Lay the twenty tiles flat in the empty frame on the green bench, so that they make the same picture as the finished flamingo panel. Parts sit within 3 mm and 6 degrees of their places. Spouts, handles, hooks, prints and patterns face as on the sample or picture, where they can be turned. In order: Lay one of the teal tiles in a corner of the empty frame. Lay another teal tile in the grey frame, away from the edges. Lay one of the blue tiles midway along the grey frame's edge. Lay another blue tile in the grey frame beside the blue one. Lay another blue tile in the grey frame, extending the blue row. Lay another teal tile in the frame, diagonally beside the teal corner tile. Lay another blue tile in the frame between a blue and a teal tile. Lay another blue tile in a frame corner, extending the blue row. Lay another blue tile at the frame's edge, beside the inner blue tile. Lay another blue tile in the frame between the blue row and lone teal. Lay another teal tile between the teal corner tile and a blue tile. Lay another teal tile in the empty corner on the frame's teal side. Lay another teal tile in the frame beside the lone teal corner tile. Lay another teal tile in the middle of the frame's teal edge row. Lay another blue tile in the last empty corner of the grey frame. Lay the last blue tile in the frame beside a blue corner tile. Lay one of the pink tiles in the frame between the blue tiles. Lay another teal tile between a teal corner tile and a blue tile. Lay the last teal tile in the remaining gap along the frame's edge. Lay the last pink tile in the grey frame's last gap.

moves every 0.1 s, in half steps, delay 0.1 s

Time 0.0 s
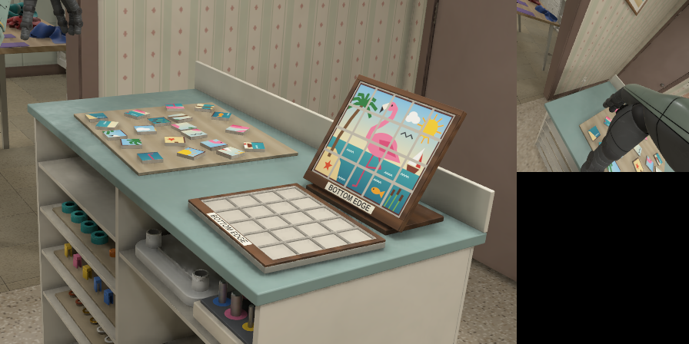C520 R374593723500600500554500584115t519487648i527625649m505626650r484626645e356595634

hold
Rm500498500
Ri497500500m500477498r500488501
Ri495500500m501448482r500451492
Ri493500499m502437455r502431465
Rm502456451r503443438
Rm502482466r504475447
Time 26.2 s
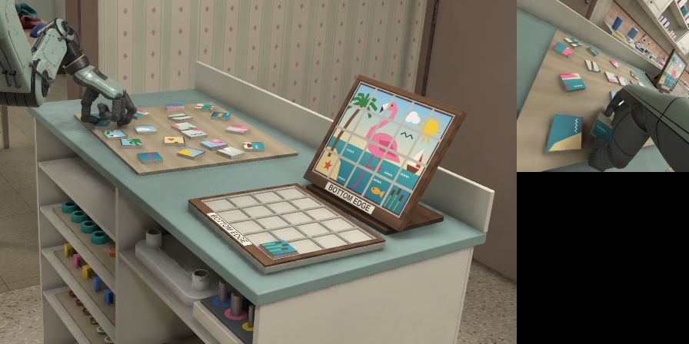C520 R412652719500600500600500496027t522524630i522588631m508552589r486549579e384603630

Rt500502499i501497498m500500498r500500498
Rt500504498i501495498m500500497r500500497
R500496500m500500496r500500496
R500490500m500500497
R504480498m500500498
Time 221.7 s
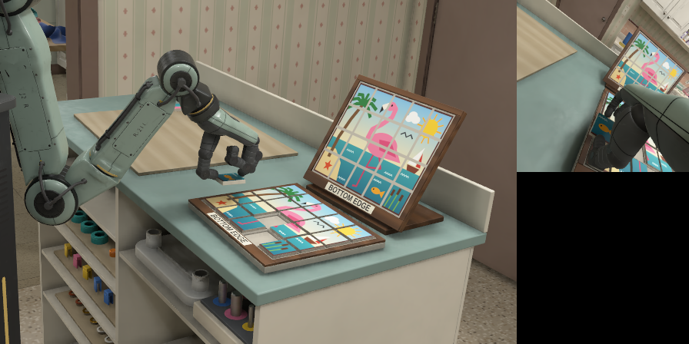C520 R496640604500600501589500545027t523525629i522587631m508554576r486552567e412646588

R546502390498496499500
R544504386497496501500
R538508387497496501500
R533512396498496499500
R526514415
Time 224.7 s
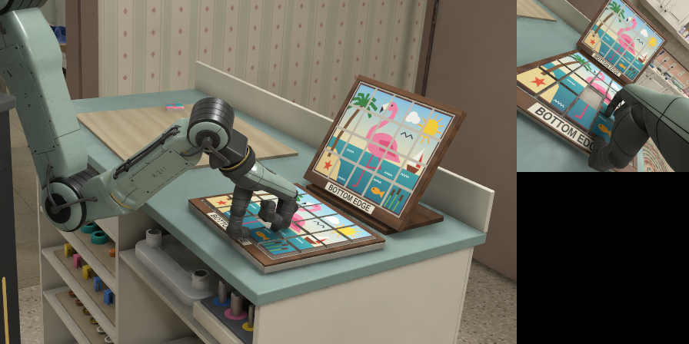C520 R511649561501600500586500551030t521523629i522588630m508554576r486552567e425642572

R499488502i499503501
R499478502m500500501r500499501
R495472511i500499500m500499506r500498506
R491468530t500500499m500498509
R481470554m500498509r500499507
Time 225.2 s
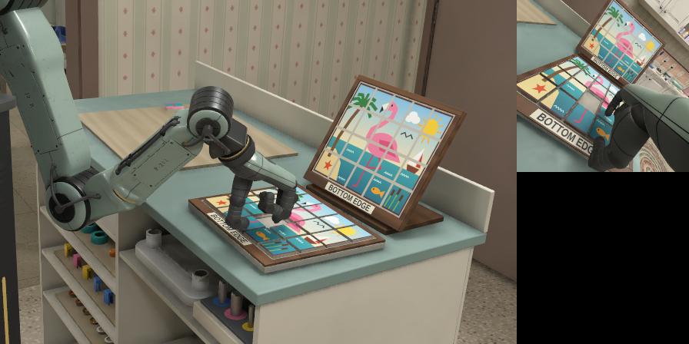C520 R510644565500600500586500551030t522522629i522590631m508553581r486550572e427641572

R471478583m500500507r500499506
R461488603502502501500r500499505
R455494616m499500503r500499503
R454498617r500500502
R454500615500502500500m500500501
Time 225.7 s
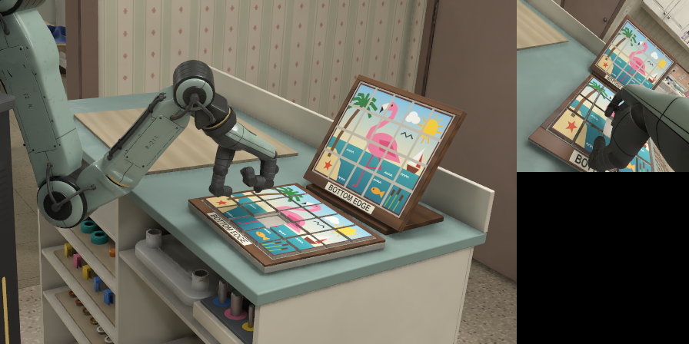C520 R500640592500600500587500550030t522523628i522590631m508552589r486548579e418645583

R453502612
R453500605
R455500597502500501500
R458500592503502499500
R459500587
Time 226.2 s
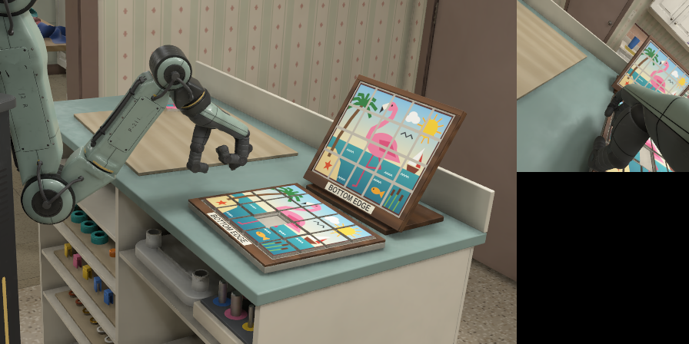C520 R487640620500600499588500548030t522523628i522590631m508553590r486548580e407647590

R457500586502502501500
R458500584
R458500584502502501500
R458500584
R461500584502502501500
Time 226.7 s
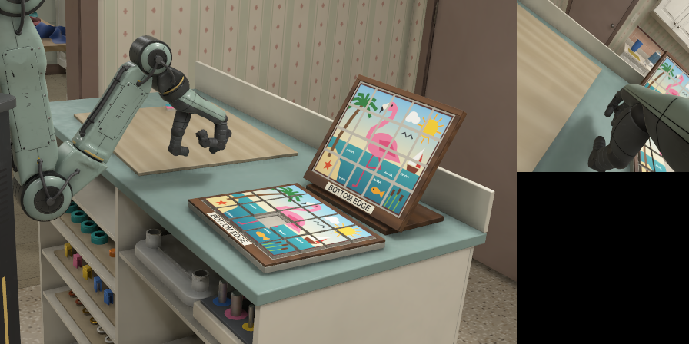C520 R475640644500600499589500546030t522523628i522590631m508553590r486548580e404647594

R461500584502504501500
R459500590
R461500595502502501500
R464500602502504501500
R465500612502506501500
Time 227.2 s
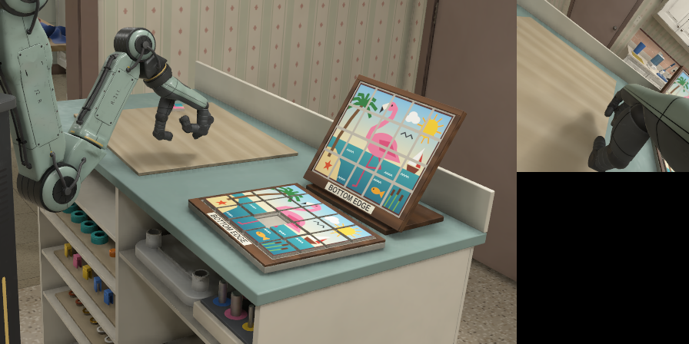C520 R465640666500600499590500543030t522523628i522590631m508553590r486548580e405646601

R468500621502506501500
R473500624502504501500
R480500626503504499500
R484500626503506499500
R488500626502506501500
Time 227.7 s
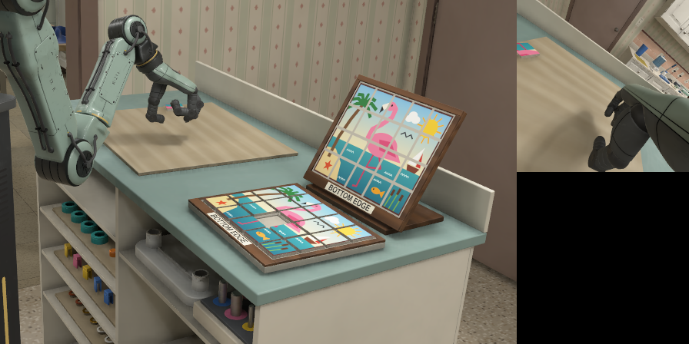C520 R456640703500600500593500537030t522523628i522590631m508553590r486548580e408639627

R493498627502506501500
R494498625503506499500
R494500621503506499500
R494500613503504499500
R494502606503504499500
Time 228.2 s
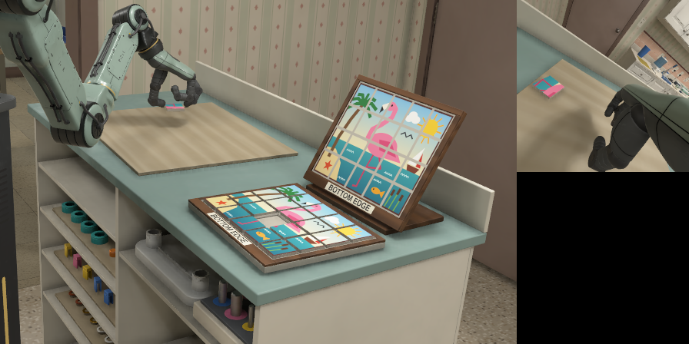C520 R453640737500600499595501532030t522523628i522590631m508553590r486548580e409625651

R495504600503504499500
R496506591503504499500
R495508581
R495510574503502499500
R494512567503502499500
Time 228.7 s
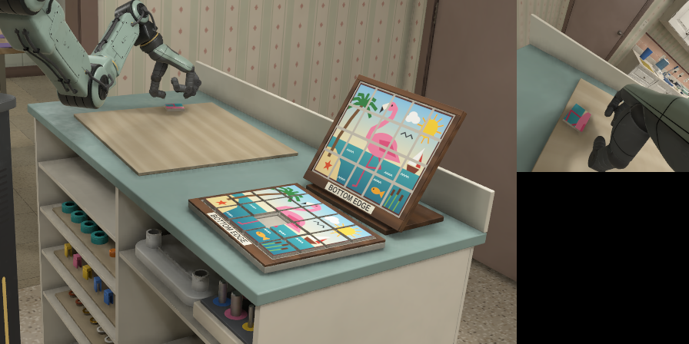C520 R451642759500600499596500529030t522523628i522590631m508553590r486548580e409611665

R496514561503502499500
R497514543502502501500
R501510522
R505506508
R504504500
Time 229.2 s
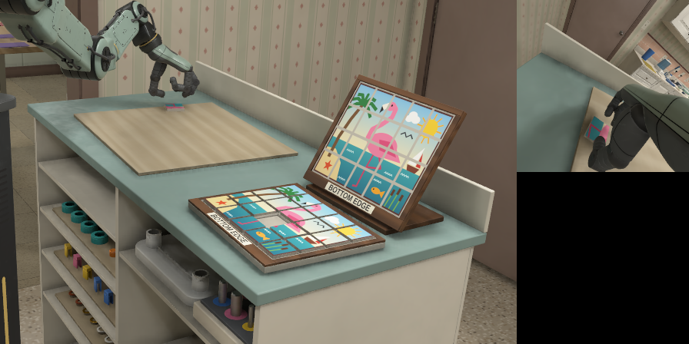C520 R449645771500600499596500527030t522523628i522590631m508553590r486548580e408597675

hold
hold
hold
hold
Re501496498
R500502500e499486497
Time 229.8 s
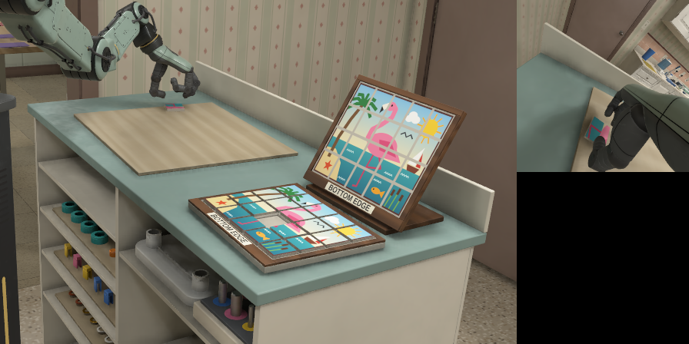C520 R450645771500600500596500527030t522523628i522590631m508553590r486548580e408597674

Re499476497
Re499472497
Re499468497
Re499466497
Re499468497
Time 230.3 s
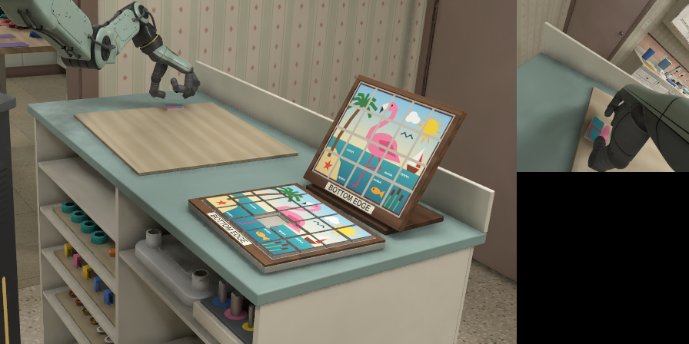C520 R450645771500600500596500527030t522523628i522590631m508553590r486548580e408589674

R500500500e501472498
R500498500e500478500
Re500484500
hold
hold
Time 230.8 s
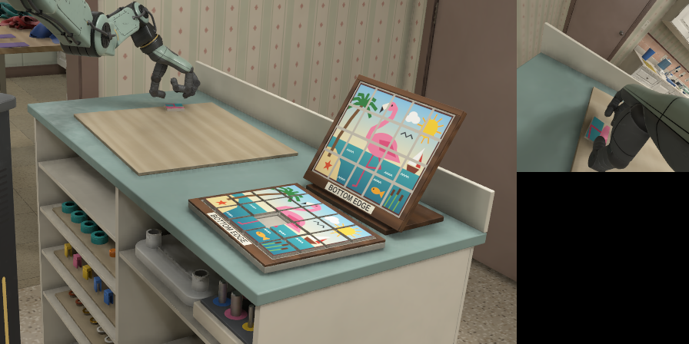C520 R450645771500600500596500527030t522523628i522590631m508553590r486548580e408584674

hold
R500508500
R500520500501502498500
R500524500
R500522500
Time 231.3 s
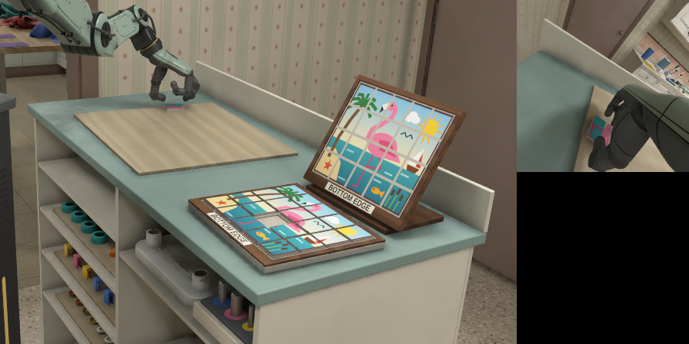C520 R450649771500600500596500526030t522523628i522590631m508553590r486548580e408583674

R500518500
R500512500
hold
hold
hold
hold
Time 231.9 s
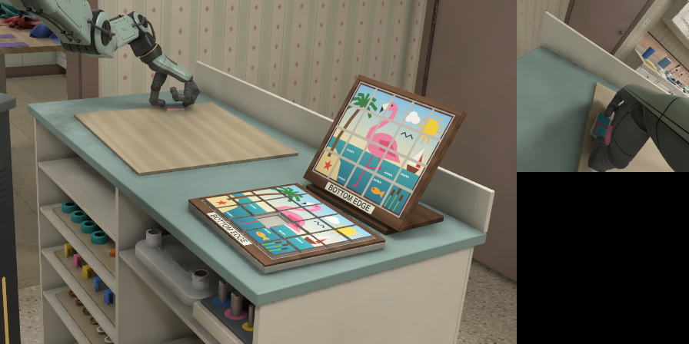C520 R450652771500600500596499526030t522523628i522590631m508553590r486548580e408583675

Rt500503500i500497499
Rt501505500i501496499
Ri501495500
Rt500501500i500498500
Rt500505498i500495498m500500497r500500498
Rt500509498i501491497m500499496r500500496
R500494500t501511497i502490496m500500496
R501484498i502489496m500500496r500500496
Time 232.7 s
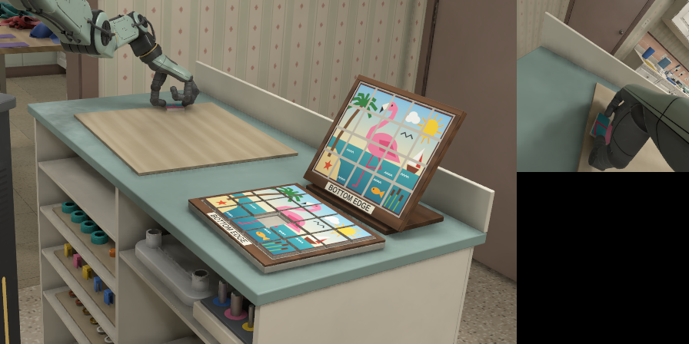C520 R450652771501600500596499526026t522525629i522588630m508552587r486549578e408583675

R504470493500498500500t501512497m500500496r500500497
R506460483500496500500m500500496r500500497
R509460470500492500500m500500496r500501497
R513472459499488502500
R519482450499486502500m500500496r500501497
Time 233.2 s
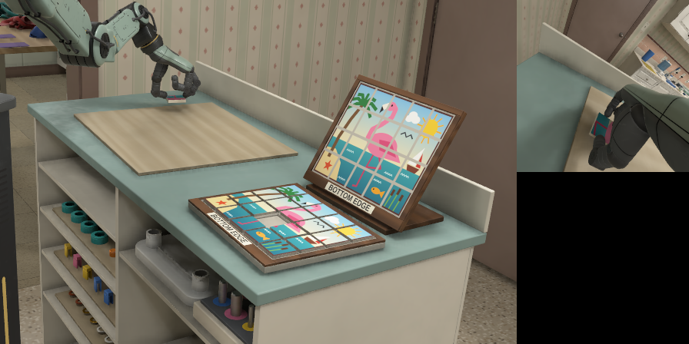C520 R451644768501600501595499530026t522525629i522587630m508552581r486549572e408591669

R519486446500486500500
R518490448500486500500m500501498r500501497
R515494456500488500500
R512498465498492499500
R506500483497496501500
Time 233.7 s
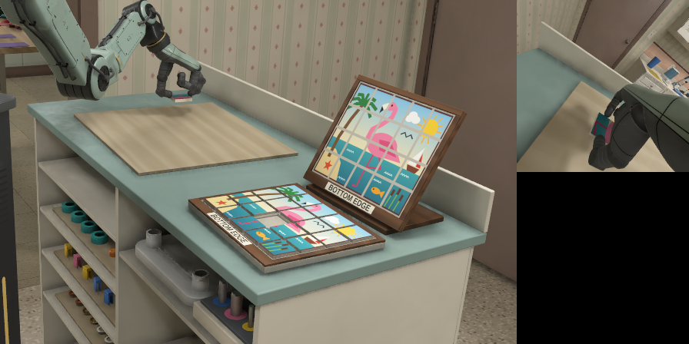C520 R456640753500600501591499542027t522525630i522587630m508553577r486551568e411606655

R502502497
hold
hold
hold
hold
R500500500e499494497
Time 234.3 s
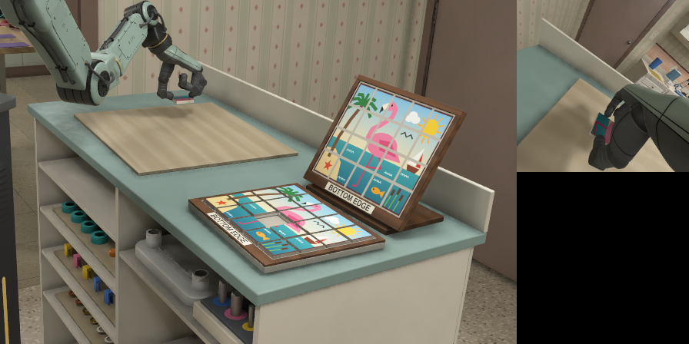C520 R456640752500600500590500543027t522525630i522587630m508553577r486551568e411606655

Re499490495
Re499486495
R500502500e499484495
Re500478493
Re498476492
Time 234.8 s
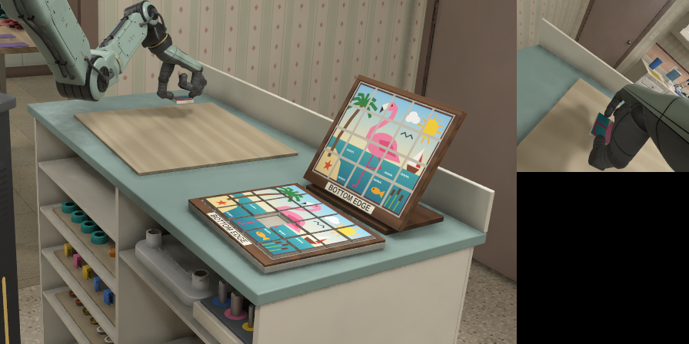C520 R456640752500600500590500543027t522525630i522587630m508553577r486551568e411602654

Re498474492
Re498472492
Re498468492
Re498466492
Re499464495
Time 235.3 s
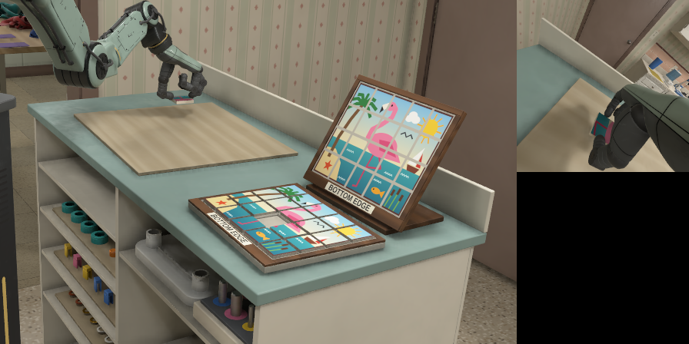C520 R456640752500600500590500543027t522525630i522587630m508553577r486551568e410594652

R500500500e499464495
Re499466495
Re499466495
Re499464497
Re499462497
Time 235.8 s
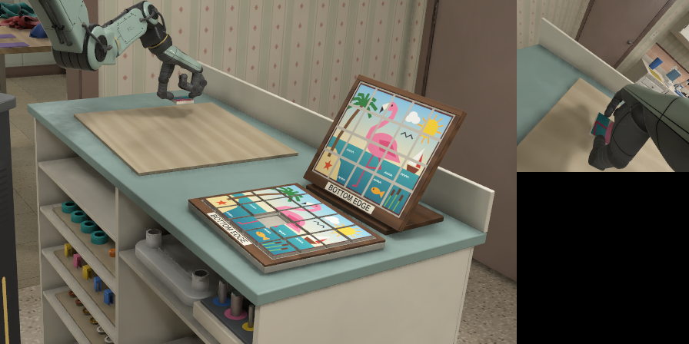C520 R456641752500600500590500543027t522525630i522587630m508553577r486551568e410583652

Re499462497
Re500462500
R500498500e500462500
Re500460500
Re501458503
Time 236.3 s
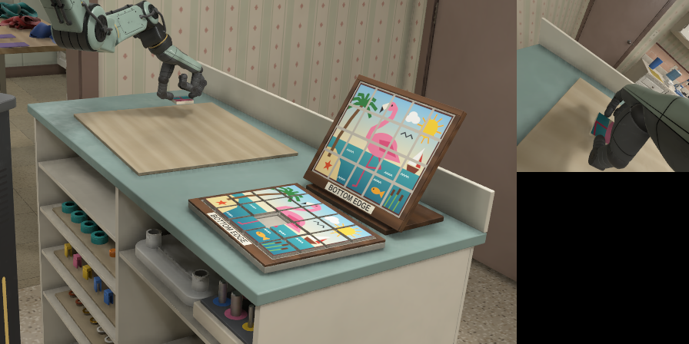C520 R456640752500600500590500543027t522525630i522587630m508553577r486551568e410573652

Re501458503
Re501460505
Re501468503
R500498500e501478503
Re500486500
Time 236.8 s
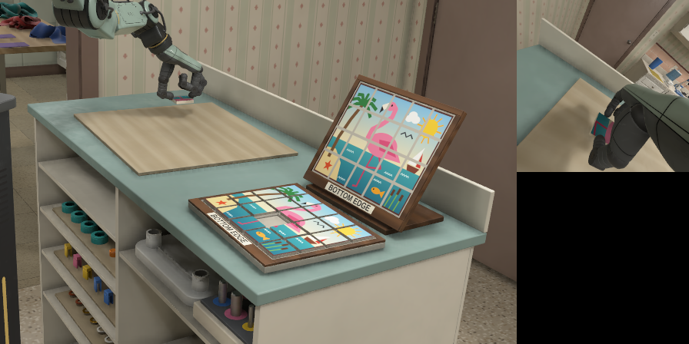C520 R456641752500600500590500543027t522525630i522587630m508553577r486551568e411563654

hold
hold
hold
R502498492500498500500
R504498482500496500500t500512495i501489497m500501499r500501500
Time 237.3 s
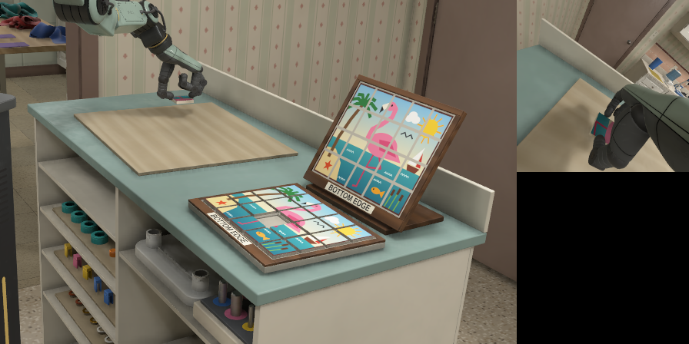C520 R456640752500600500590500544027t522525630i522587630m508553577r486551568e411562654

R513500459500490500500
R522498441500484500500
R526500422500480500500
R528500416502476501500
R530500408500476500500
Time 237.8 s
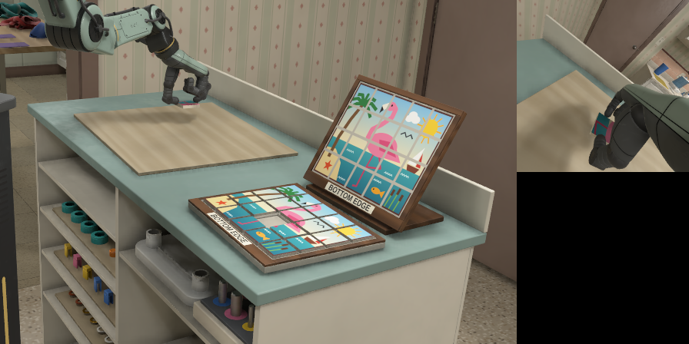C520 R462640735500600501582500558027t522526628i522588631m508554576r486552568e411576633

R535500397500472500500
R539502386500468500500
R541500380500468500500
R541500380500468500500
R539502383499468502500
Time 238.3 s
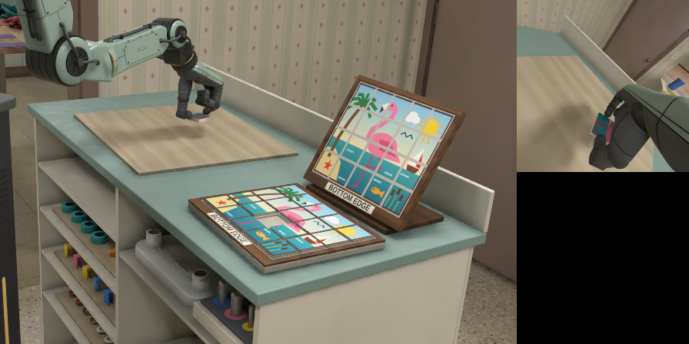C520 R472640708500600501564499577027t522526628i522588631m508554576r486552568e409585611

R539502386497468501500
R540500384498468499500
R540500381498468499500
R541502380497468501500
R542502381497468501500
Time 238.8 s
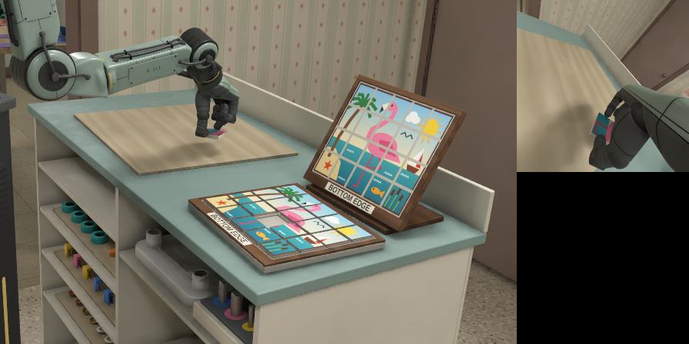C520 R483640675500600501538499592027t522526628i522588631m508554576r486552568e405587596

R542502381497468501500
R543502379497466501500
R542502381497466501500
R541500380496468502500
R542500378495468501500t501510497
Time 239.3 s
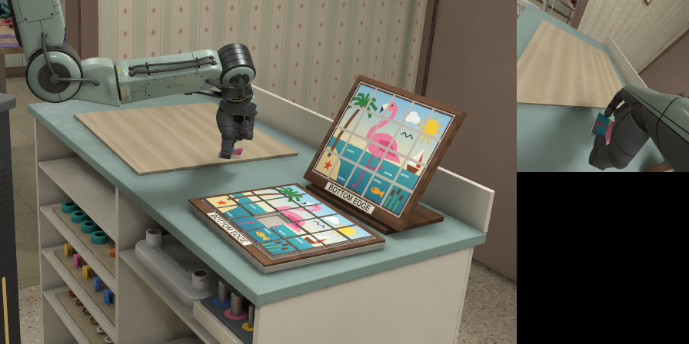C520 R495640639500600502505498600027t522526628i522588631m508554576r486552568e414586591

R542500378495466501500
R542502381496466502500
R543502379496466502500
R542502378496466502500
R541504380497468501500
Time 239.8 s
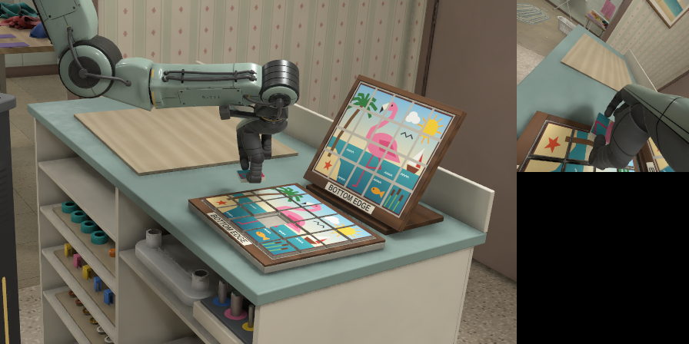C520 R507641606500600502473498596027t522526629i522588631m508554576r486552568e434580584

R539510386496470500500
R535512397495472501500
R528514419496476502500
R522514441496482502500
R513510463
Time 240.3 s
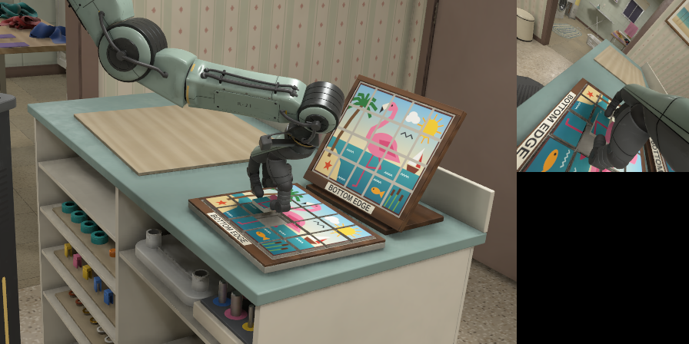C520 R515644581499600502452498588027t522526629i522588631m508554576r486552568e453568574

R505506484496496500500
R500502496
hold
hold
hold
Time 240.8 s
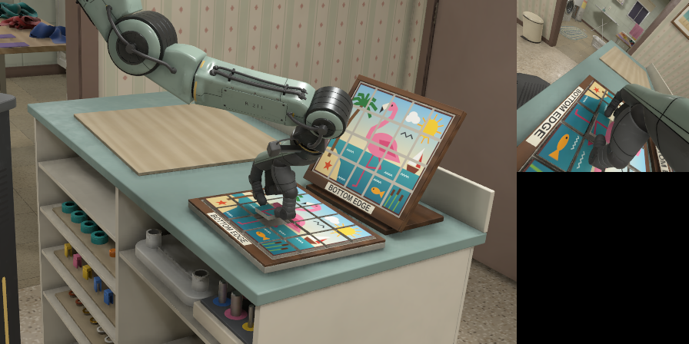C520 R516645579500600500450500587027t522526629i522588631m508554576r486552568e455567574

R502508501
R502518501
R502518501
R502516501
R500512500
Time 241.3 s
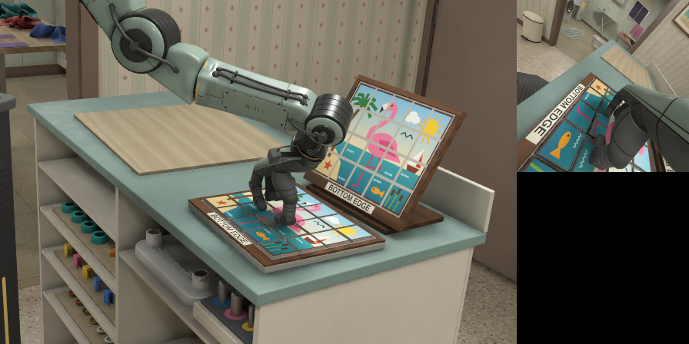C520 R516649579499600500450500587027t522526629i522588631m508554576r486552568e457566573

R500508500
hold
hold
Rt500508498i502491498
Rt500503499i501497499
R498508499498502499500t500499500i500501500
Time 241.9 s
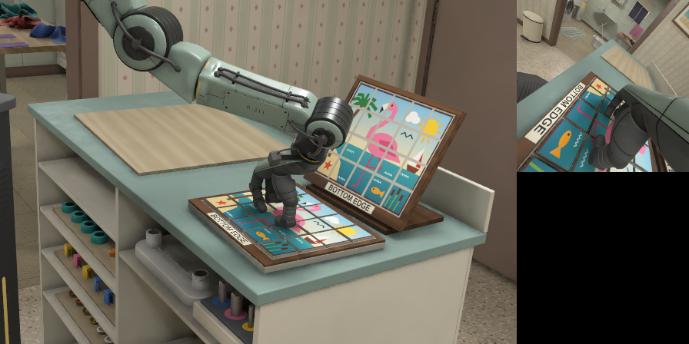C520 R517649579499600500450499587027t522525629i522588631m508554576r486552568e458565573

R498506499
R498506499t500498500i499501501
Rt500498500i499502501
hold
R500500500
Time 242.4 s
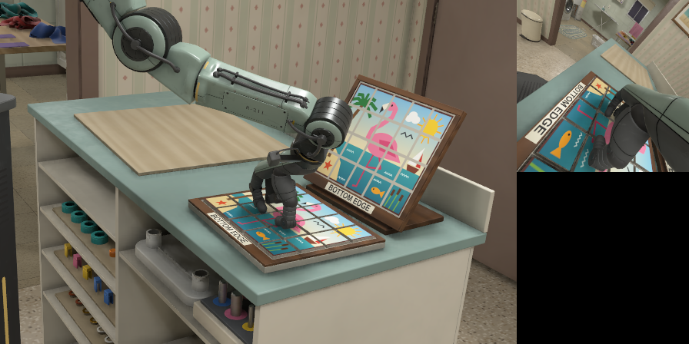C520 R517649579500600500451500587029t522523628i522589630m508554576r486552568e457565573

R500492500t500499501i499503502
R503482502500502500500
R511472505500506500500i500500499m500499504r500499503
R530462509500514500500m500498508r500498507
R553452513500524500500t500500499m500498509r500497508
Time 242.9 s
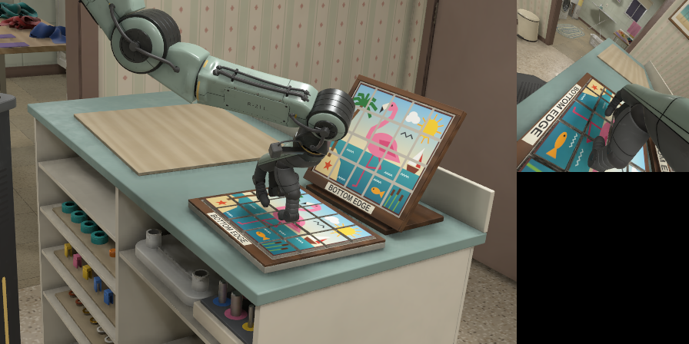C520 R520644580500600500456500590030t522523629i522591630m508553580r486550571e457565573

R578440522500536500500i500499500m500500508r500498507
R593432528500544500500m500500506r500499505
R599434530501546498500
R596442528501546498500
R578460522501538498500
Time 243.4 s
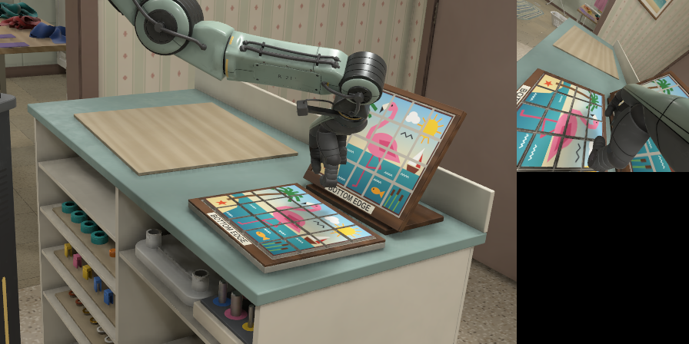C520 R544627587499600500493500600029t522523628i522590630m508552589r486548579e468555573

R558478517501528498500
R536492510501518498500r500500501
R518498504
R504502500499502497500
R500500500
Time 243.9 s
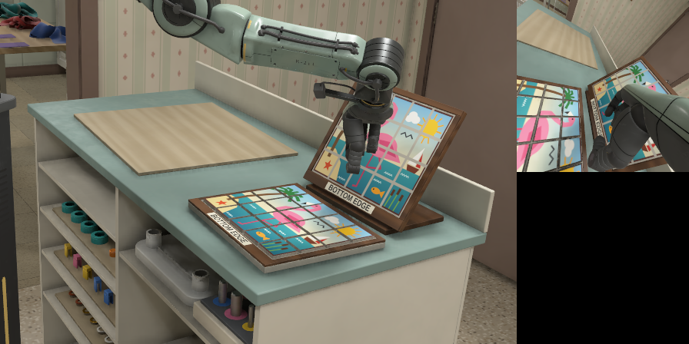C520 R553624590500600500508500600029t522523628i522590630m508552589r486548580e473550574

R497500501500500500500
R500500500
hold
hold
hold
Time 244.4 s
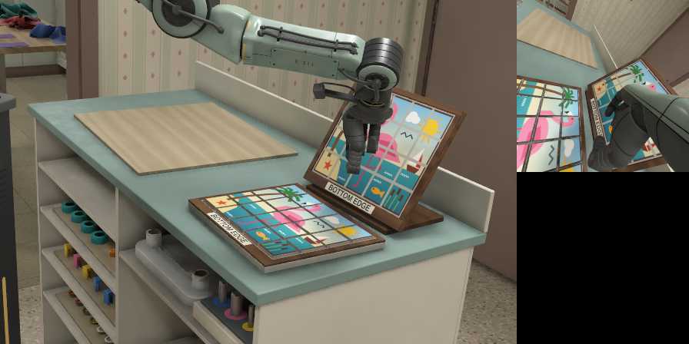C520 R553624590500600500508500600029t522523628i522590630m508552589r486548580e473550574

hold
hold
hold
hold
hold
